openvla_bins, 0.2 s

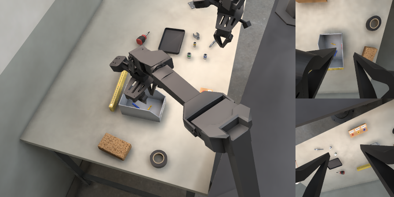R 246 -196 858, 5 50 86, -43 79 -43, 66. L -2 -5 898, 11 55 83, -55 73 -42, 38. Camera 938, -10 -53 -84

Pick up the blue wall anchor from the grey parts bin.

128 128 128 128 128 128 255 111 114 158 127 134 139 147
